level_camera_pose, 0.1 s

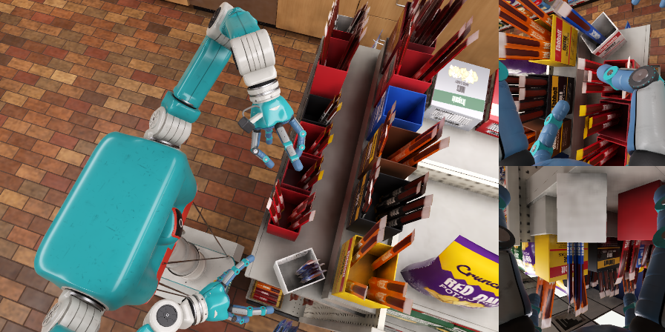R -8 846 45, 81 50 30, 8 -61 79, 126, tips 0 -82 118, 82 0 118, 0 82 118, -82 0 117. L 64 624 288, 29 68 -67, -93 4 -36, 43, tips 0 29 123, 96 0 108, 0 -28 123, -96 0 108. Camera 974, -1 92 40, 100 1 0
R498712261581550530508439579126t500500500i500500500m500500500r500500500 L516656322529568433407504464043t500500500i500500500m500500500r500500500

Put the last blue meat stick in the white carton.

R497711261581550530508439579126m500501500r499500500
